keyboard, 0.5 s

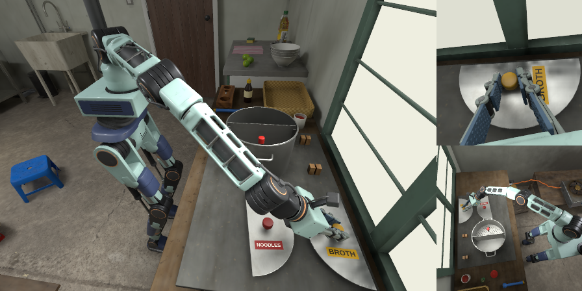R 305 529 295, 76 64 8, 10 0 -99, 28. Base. Camera 587, -2 63 78, 100 3 0

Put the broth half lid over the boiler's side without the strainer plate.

> a33 r78 w5 e12 x28
